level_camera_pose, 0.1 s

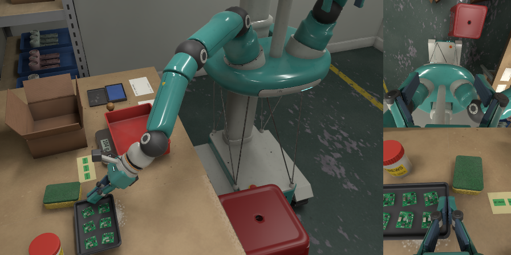R -261 749 580, -73 64 -24, -31 0 95, 2. L 424 362 938, 0 100 0, -95 0 -32, 96. Camera 789, 1 65 76, 100 -1 0
R435687395427564476469500595002 L606591485500600500405500468096

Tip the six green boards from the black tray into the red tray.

R436685396427564476469500595000
